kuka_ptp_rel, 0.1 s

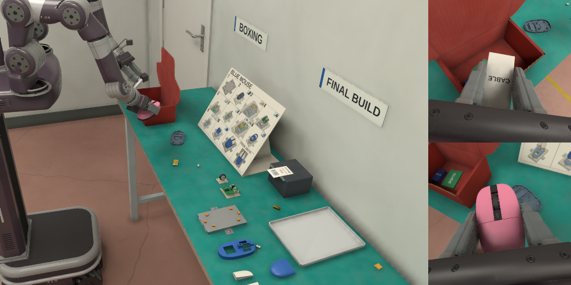R joints 16 5 73 84 107 42 23, 469 -154 967, 57 51 -65, 66 -75 -1, 61. L joints 16 16 57 97 114 45 13, 471 156 970, 58 -51 -64, -66 -75 0, 39. Torso joints 782. Base. Camera 235 -1583 1698, 29 80 -52, 95 -30 6

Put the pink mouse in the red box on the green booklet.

R: PTP_REL {A1 0.11, A2 0.14, A3 -0.06, A4 -0.08, A5 -0.14, A6 0.05, A7 0.06}
R: GRIP(58.6)
L: PTP_REL {A1 -0.13, A2 -0.02, A3 0.01, A4 -0.01, A5 0.12, A6 -0.07, A7 0.00}
L: GRIP(36.1)
SET_base({forward -3.7, left 19.8, turn_left 1.65})
